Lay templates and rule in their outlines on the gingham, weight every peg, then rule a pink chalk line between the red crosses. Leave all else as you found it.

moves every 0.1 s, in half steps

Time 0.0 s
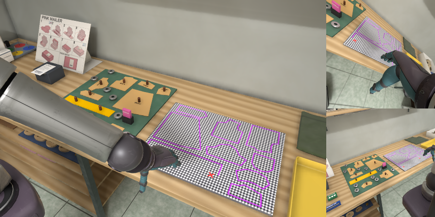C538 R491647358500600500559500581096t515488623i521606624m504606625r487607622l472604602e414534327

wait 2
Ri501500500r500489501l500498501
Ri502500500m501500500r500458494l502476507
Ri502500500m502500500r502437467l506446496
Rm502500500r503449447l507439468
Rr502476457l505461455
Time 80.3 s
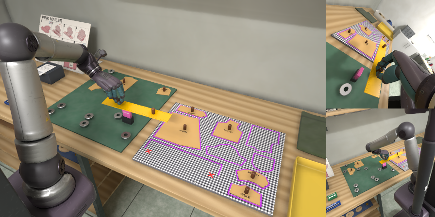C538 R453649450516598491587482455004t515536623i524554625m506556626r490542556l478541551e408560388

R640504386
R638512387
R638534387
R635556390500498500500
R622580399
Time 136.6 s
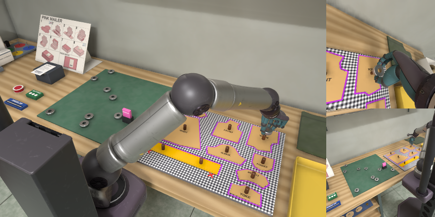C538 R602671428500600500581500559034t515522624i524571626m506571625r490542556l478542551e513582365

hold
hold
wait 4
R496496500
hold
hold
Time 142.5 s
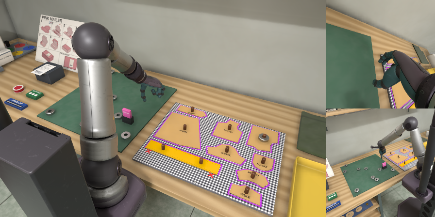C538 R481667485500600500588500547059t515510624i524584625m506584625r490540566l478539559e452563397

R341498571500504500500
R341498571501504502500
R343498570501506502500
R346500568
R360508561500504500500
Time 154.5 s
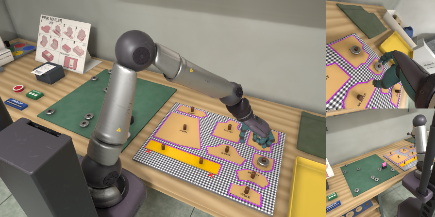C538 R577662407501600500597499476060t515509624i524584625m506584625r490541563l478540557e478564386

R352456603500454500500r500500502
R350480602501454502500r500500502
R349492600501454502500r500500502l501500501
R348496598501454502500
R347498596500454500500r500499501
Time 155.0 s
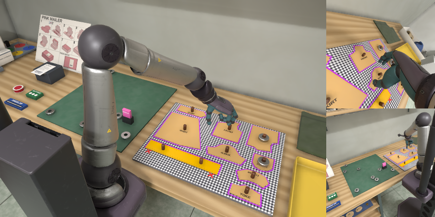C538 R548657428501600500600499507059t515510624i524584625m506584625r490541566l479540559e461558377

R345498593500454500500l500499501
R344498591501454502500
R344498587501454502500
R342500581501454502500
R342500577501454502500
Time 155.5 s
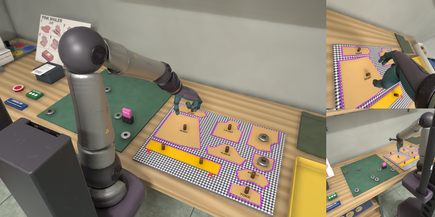C538 R517657446501600500593499538059t515510624i524584625m506584625r490540566l478539560e454557370

R340500573501454502500
R337500568500454500500
R335498564500454500500
R335498560500454500500
R334498556501454502500
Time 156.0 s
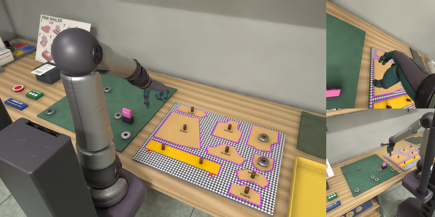C538 R485657461501600500577499564059t515510624i524584625m506584625r490540566l478539560e452556368

R333498550501454502500
R331498546501454502500
R328500541501454502500
R328500537501454502500
R326500531501454502500
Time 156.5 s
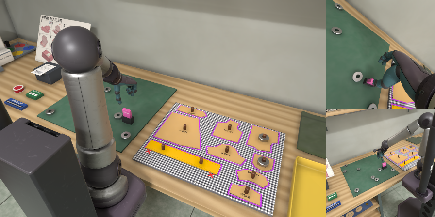C538 R452657470500600500553499585059t515510624i524584625m506584625r490540566l478539560e452557372

R324498528500456500500e496506547
R322498524500456500500
R323498521500454500500
R321498518501454502500
R321498513501454502500
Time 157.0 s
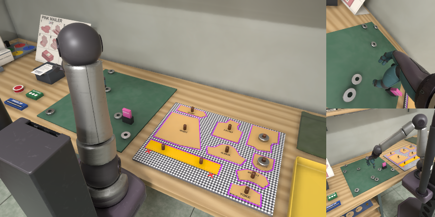C538 R417657476501600500524500597059t515510624i524584625m506584625r490540566l478539560e450558382

R320498511501454502500
R319502510501454502500
R318512508501454502500
R322526506501456502500
R339550504500460500500
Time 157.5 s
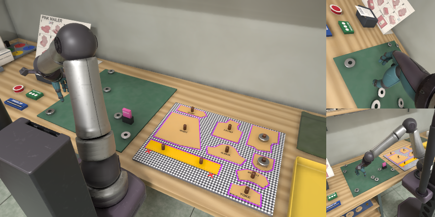C538 R381658479500600500493500600059t515510624i524584625m506584625r490540566l478539560e442564397

R362570502500466500500
R403582499501476502500
R439580499501484502500
R472560498
R488540499
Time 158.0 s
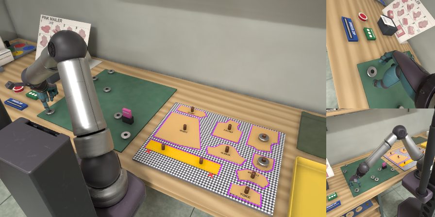C538 R362672479500600500477500597059t515510624i524584625m506584625r490540566l478539560e431572409

R496520497
hold
hold
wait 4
R503498496
hold
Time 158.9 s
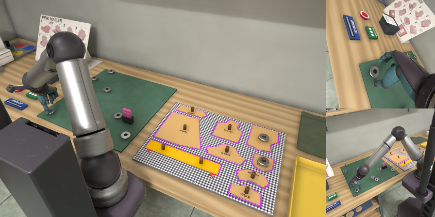C538 R361675479500600500476500597059t515510624i524584625m506584625r490540566l478539560e430573410

R504498498
hold
hold
hold
R501502497
R499506498
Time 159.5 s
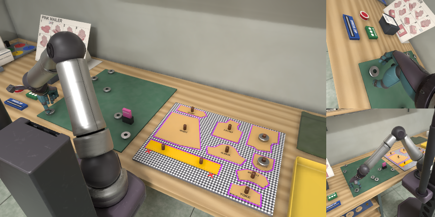C538 R361675479500600500476500597059t515510624i524584625m506584625r490540566l478539560e430573410

R497518499
R495526498e490514516
R496534497
R497534499t500506500i500494500m500494500
R499526498t500512500i500488500m500488500
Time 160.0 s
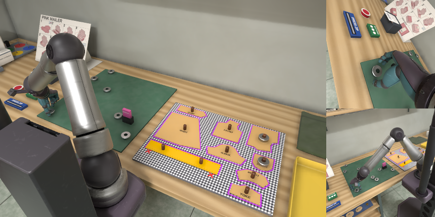C538 R361680479500600500476500597057t515511624i524583625m506582625r490540566l478539560e428575412

Ri500488500m500488500
Rt500511500i500488500m500489500
R502500499t500503500i500495500m500495500
Ri499499499m500499499
Rt501511498i499496499m500496498r500500498l501501498
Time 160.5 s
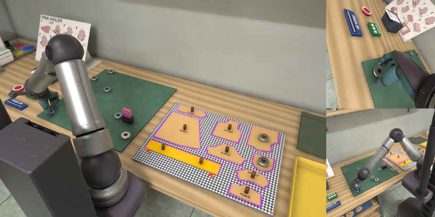C538 R360682480500600500476500597036t515520625i524571626m506571626r490540566l478539560e427576413

Rt502519495i499492498m500492497r500500497
Rt502521494i499490498m500491497l501501497
Rt502522494i499488497m500488496r500500497l501500497
R502490499t501521495r500500497
R505474497m500489497r500500497l500500498
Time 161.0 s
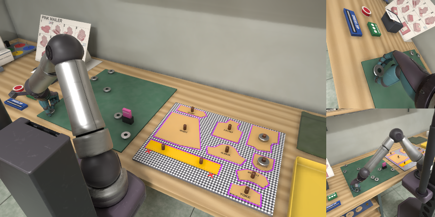C538 R361682480500600500476500597033t515522624i524571625m506570625r490540562l479540556e427576413

R521444494500504500500r500500497l500500498
R547416490500510500500
R583396483500518500500r500501497l500501498
R618390477500526500500
R648402473500532500500
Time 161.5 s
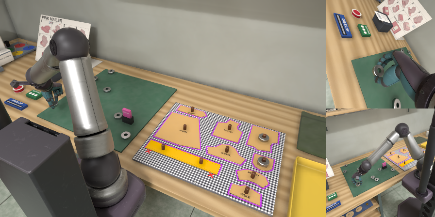C538 R371667478500600501484499599033t515522624i525570625m506570625r490541558l478540553e437568403

R664420470500536500500r500501498l500501498
R672450468500538500500
R676472468500540500500
R676488468500540500500r500502499
R676496468499540498500
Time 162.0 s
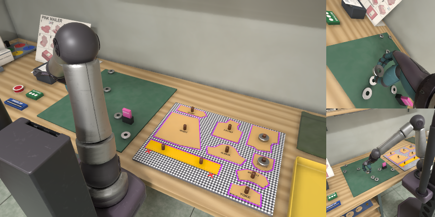C538 R404657472500600501510499600033t515522624i524570625m506570625r490542556l478541551e448559383

R676498468499540498500
R678498467499540498500
R678498467500540500500
R676498468500540500500
R676498468500540500500
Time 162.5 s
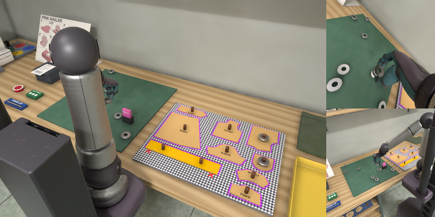C538 R439657466500600501536499593033t515522624i524570625m506570625r490543556l478541551e451556368

R676498468500540500500
R676498468500540500500
R676498468500538500500
R676498468500538500500
R678498467499540498500
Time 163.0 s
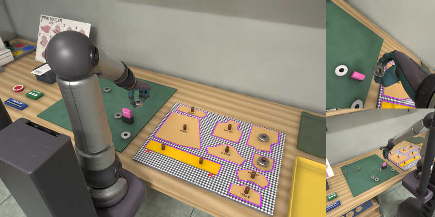C538 R474657461499600501559500580033t515522624i524570625m506570625r490543556l478541551e451556363

R676498468499540498500
R676498468499540498500
R676498468500540500500
R678498467500540500500
R678498467500540500500
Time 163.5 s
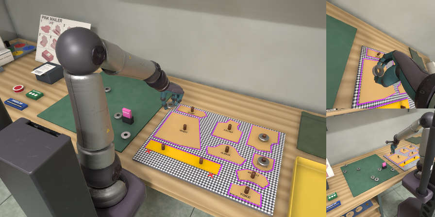C538 R505657455499600500577501564033t515522624i524570625m506570625r490543556l478541551e455557370

R678498467499538498500
R676498468501538497500
R676498468501540497500t504521495
R675502466501540497500
R672508468499538498500e581532560
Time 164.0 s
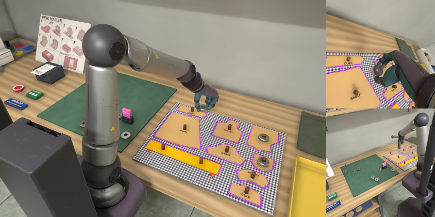C538 R543657449500600500592500538032t515522624i525571625m506568625r490543556l478541551e465560382

R657528469500534500500
R632548474500530500500
R596564481502522499500
R559568488501514497500
R530556492
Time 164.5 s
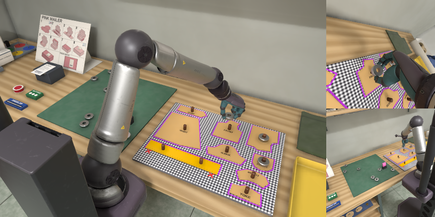C538 R568667445499600500598501520032t515522624i525571625m506567625r490543556l478541551e480567393

R512538496
hold
R500508500
hold
hold
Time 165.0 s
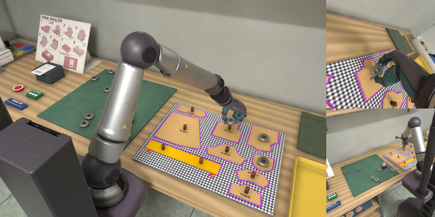C538 R570672444500600500598500519032t515522624i525571625m506567625r490543556l478541551e482569397

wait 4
R497498499
hold
hold
hold
R498498496
R500500496
R499500494
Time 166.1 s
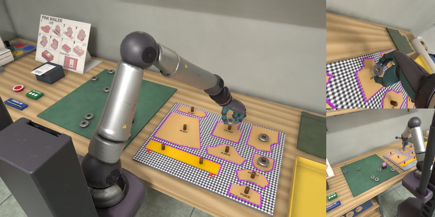C538 R569672444500600500598500519032t515522624i525571625m506567625r490543556l478541551e482569397

R500502491
R500502491
R500506491
R500508496
R498512496
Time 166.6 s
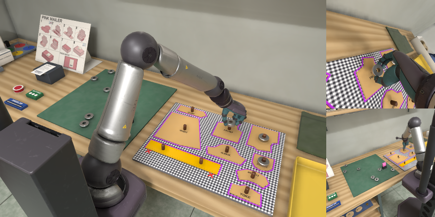C538 R569673443500600500598500519032t515522624i525571625m506567625r490543556l478541551e482569397

R499512498
R499512498
R499512498
R499512498
R499512498
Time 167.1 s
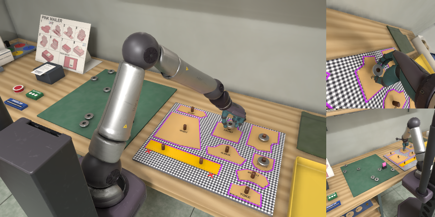C538 R569676443500600500598500519032t515522624i525571625m506567625r490543556l478541551e483570398

R499514498
R499514498
R499514498
R499512498
R499512498i497487497m500493497
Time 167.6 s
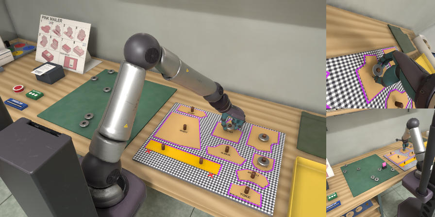C538 R569679443500600500598500519032t515522624i525571625m506567625r490543556l478541551e483571400

R499510498
hold
hold
hold
R500502500t502516496i499490498m500495498
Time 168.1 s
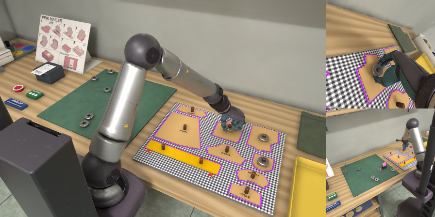C538 R569680443500600500598500519032t515522624i524571625m506567625r490543556l478541551e484572401

Rt501506499i500497499m500498499
R500500500t500499500i500501500m500501500
R497494499t500497500i500503500m500503500
R491472500500498500500t500495500i499505500m500505500
R480446501500492500500t500487500i499514500m500516500r500498504l500499504
R452420506500480500500t500490500i500510500m500513500l500499503
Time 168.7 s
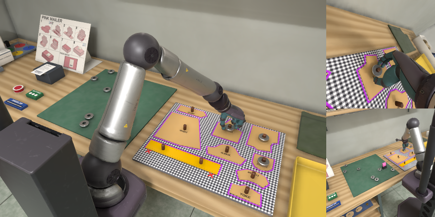C538 R568677443500600500598500520046t515515624i523578625m506575625r490543557l478541552e482571399

R420408511500466500500t500494500m500509500r500498507l501498506
R383416516500450500500r500500504l500500503
R354436521500438500500r500500504l500500503
R338460525500430500500l500500502
R328480528500426500500r500500502
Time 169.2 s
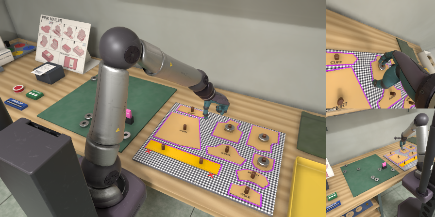C538 R547663447500600500586500550060t515509624i524584625m506584625r490541564l478540558e471561381

R326492527500426500500r500500502
R324496528500424500500l501500501
R323498526501424502500r500499501
R324500528501424502500
R324500528501424502500l500499501
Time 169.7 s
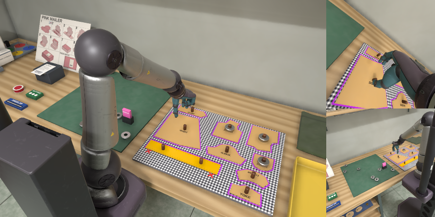C538 R512662453500600500551500586060t515509624i524584625m506584625r490540566l479540559e463557368

R324500528501424502500
R324500528501424502500
R324500528501424502500
R323498530501424502500e510500497
R322498528501424502500
